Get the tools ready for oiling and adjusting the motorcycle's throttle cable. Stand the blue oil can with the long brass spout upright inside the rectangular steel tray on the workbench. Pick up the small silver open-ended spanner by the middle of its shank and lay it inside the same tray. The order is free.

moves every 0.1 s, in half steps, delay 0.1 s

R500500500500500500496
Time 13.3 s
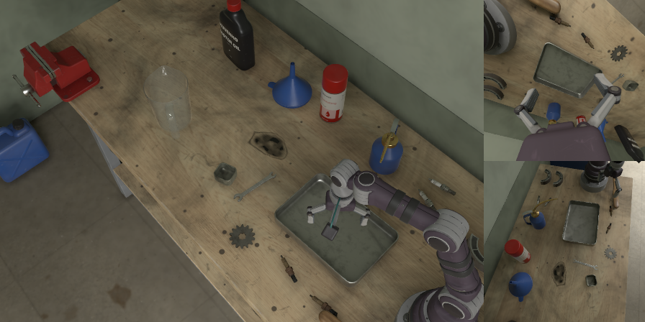C557 R532760381500600500400500507092e570711352

R494510512504514505500
R484524529510536513490
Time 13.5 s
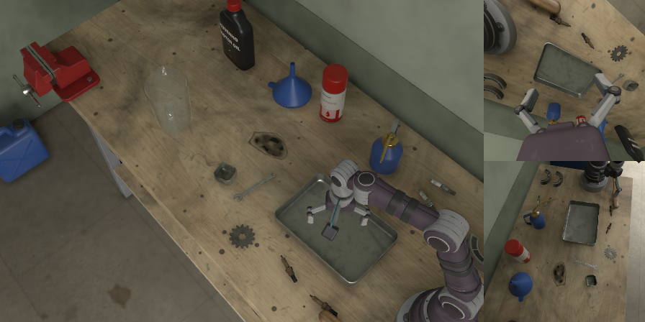C557 R532760381500600500400500507092e570711352

R471544551515564526500
R462560573519588539492
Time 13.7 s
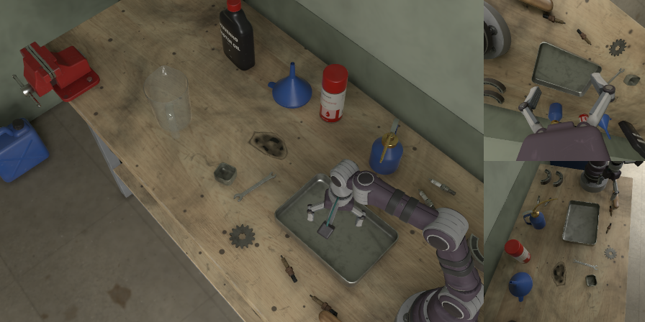C557 R531762383496600503402496518082e570711353

R453572587517606550500
R449578595514614559491
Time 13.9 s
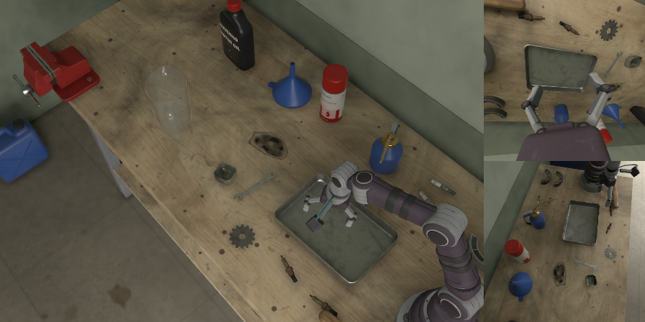C557 R527767390487599510410484541077e570712355

R448580598509616566500
R447580599505614574490
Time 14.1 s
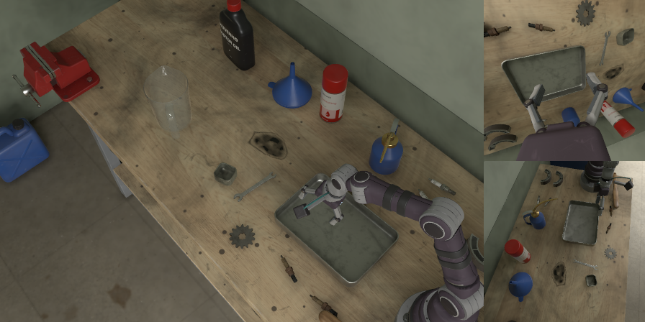C557 R524772395479596517425473561073e570714359

R447580599499612580500
R447580599493608585490
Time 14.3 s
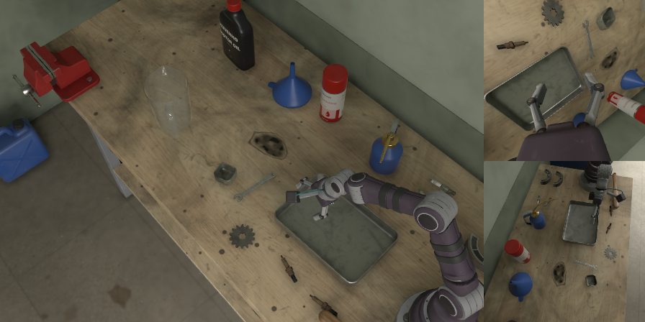C557 R519780406466589530463458583064e569717363

R447580599489602590500
R447580599486596595492
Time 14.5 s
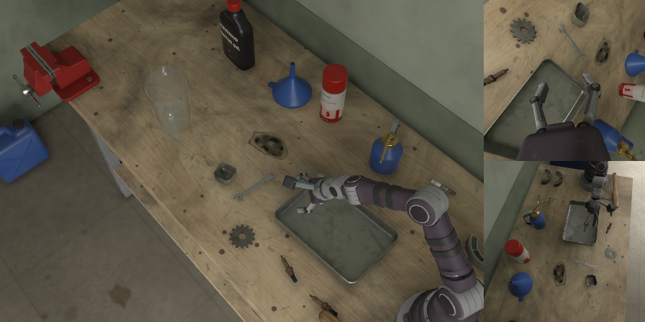C557 R514787414457581540500456590057e567722369

R449578595483588597500
R454574589480578594496
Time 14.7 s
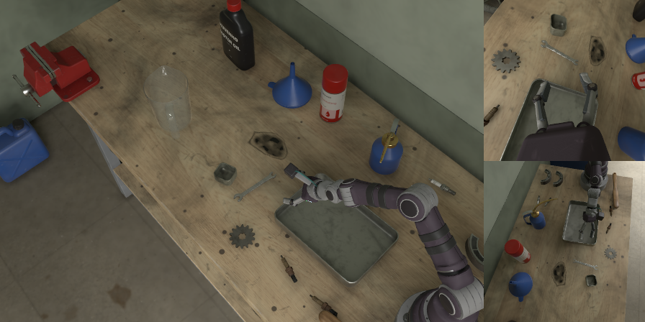C557 R510794422449570550534464587052e566730375

R463562575482562580500
R474548556486544562500
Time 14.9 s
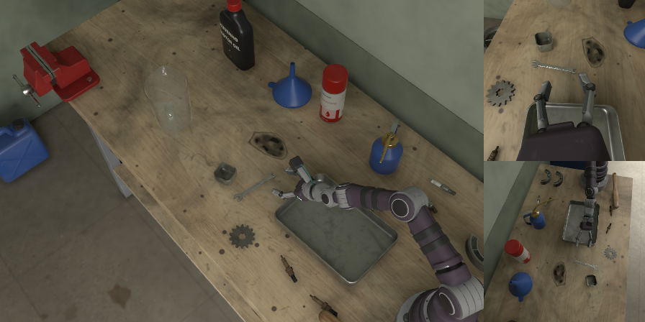C557 R506799429444559558559481578050e564740380

R485530536493528540500
R491516519497514522500
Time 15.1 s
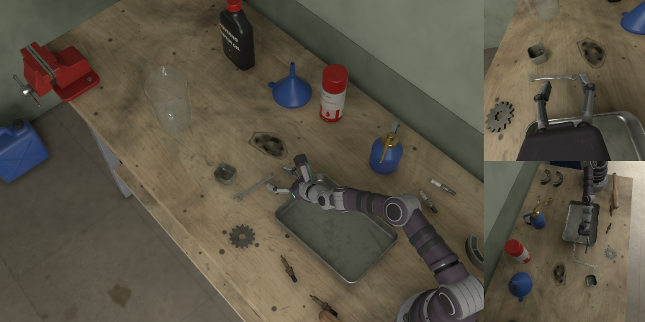C557 R504803434442552563571494571050e563749381

R496508508
hold
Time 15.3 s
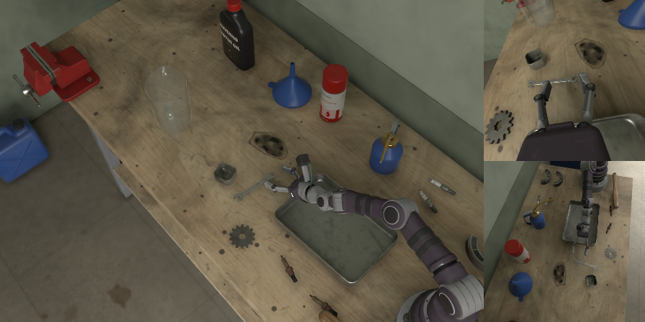C557 R503804435441549564573499568050e563753382

hold
hold
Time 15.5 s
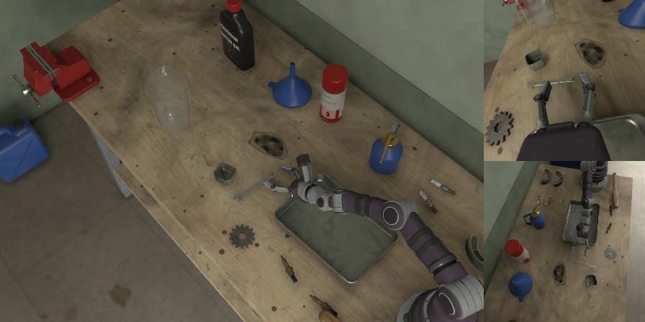C557 R503804435441548565574500568050e563754382

R524492499506496498500
R552484499514490495504
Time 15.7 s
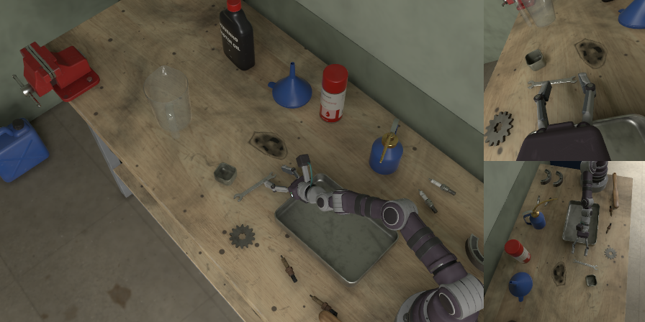C557 R503805435441548565574500568050e563754382

R586476499523486491500e556440518
R613472498526488488506
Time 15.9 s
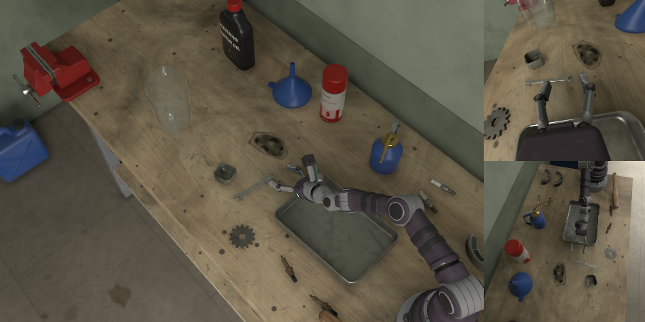C557 R508803435439546565571495570050e565752383

R632470497525494487500
R640468494522502489500
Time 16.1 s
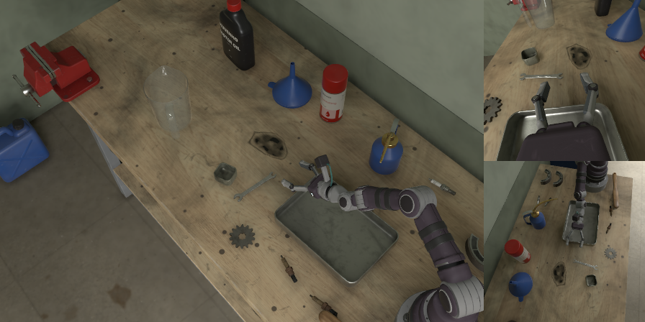C557 R517801435438543566568488572056e570746384

R643470491516512491500
R644470490508522494504
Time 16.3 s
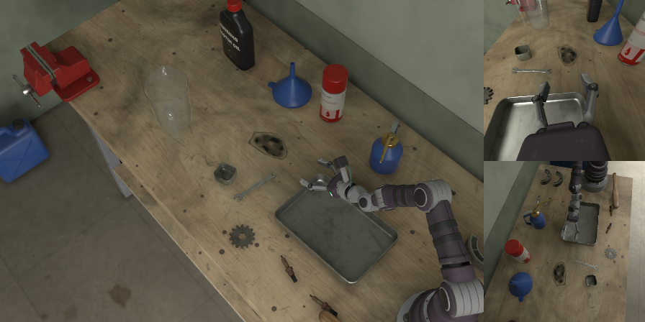C557 R528798434440541569568481571056e576741384

R646470492500532497500
R644468496493540500504e550442470
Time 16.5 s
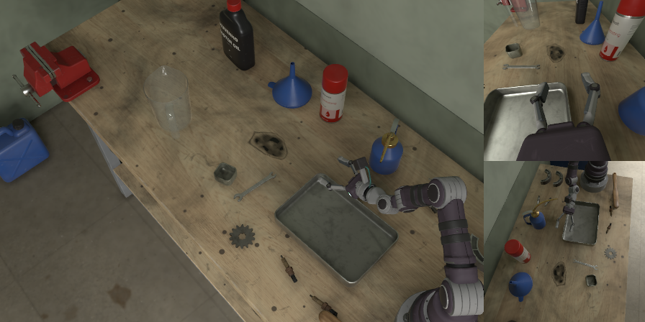C557 R540795433445540573572479566060e582736384

R642462504485550506500
R637456513478558511500
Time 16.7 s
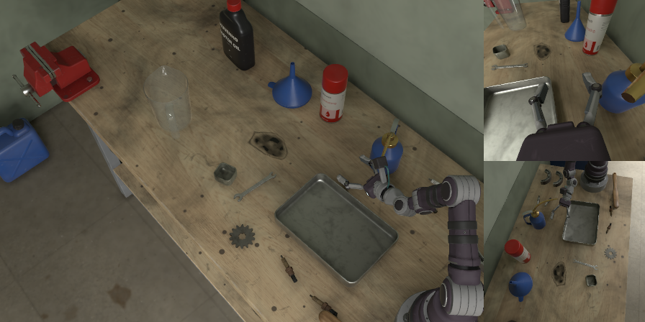C557 R551793433453542578579480558063e587732382

R624454523475560516500
R607454528473558517503
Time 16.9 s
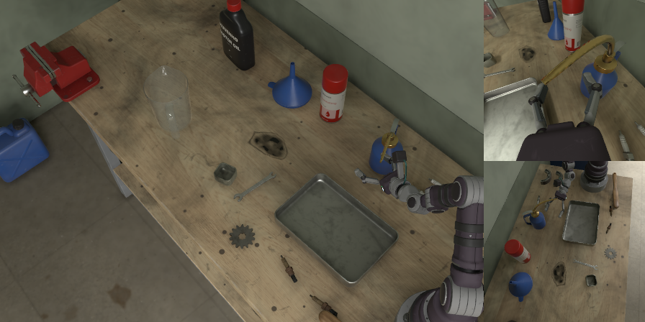C557 R562789434465546582588486546063e590727378

R582462527477550517500
R560470520484540512500
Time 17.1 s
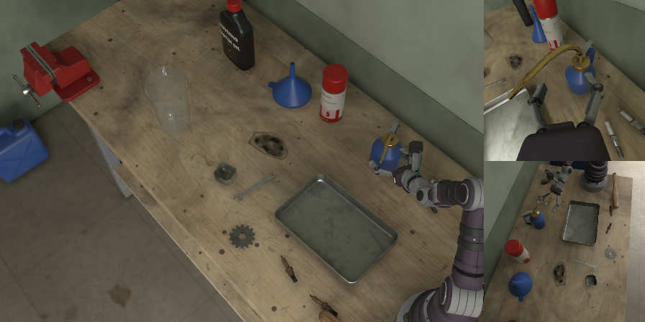C557 R571786436475551583594494533066e591722374

R534482512490526507500
R518490507
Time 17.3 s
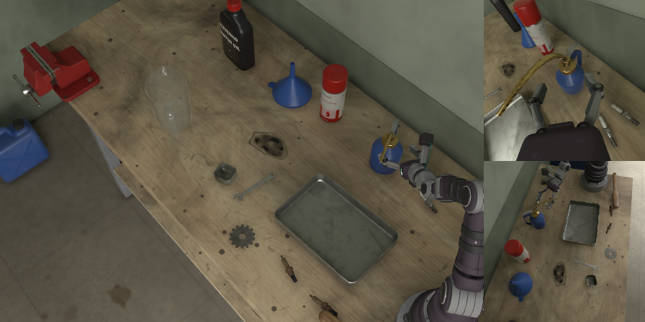C557 R575784437482554582597499522066e591720372

hold
hold
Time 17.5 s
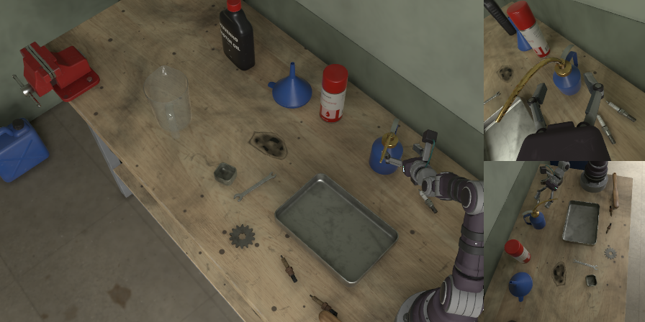C557 R576783438484554582598500519066e590719371

hold
R496512518
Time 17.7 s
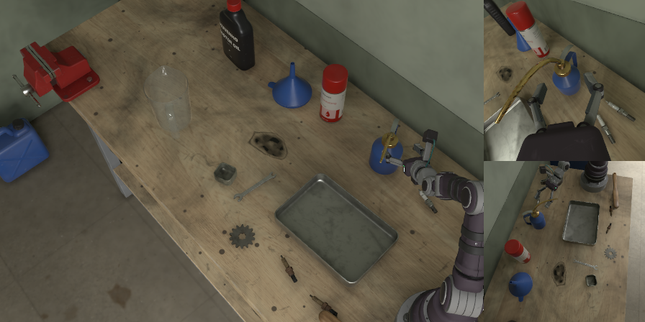C557 R577783438485554582598500519066e590719371

R492524536
R486534552
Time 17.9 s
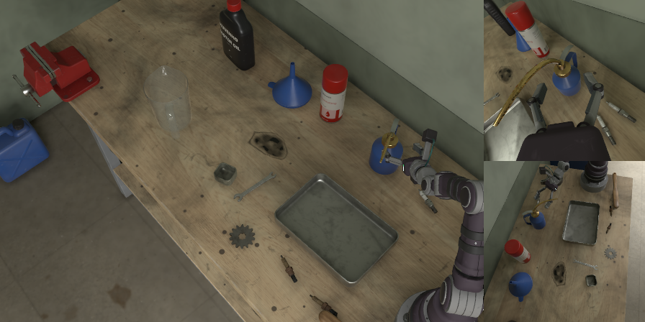C557 R576783438485554582598500519066e590719371

R486538558
R486534552
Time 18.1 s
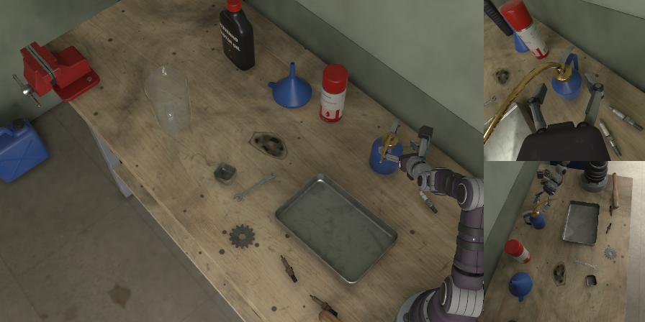C557 R575786444485554582598500519066e590722374

R491528542
hold
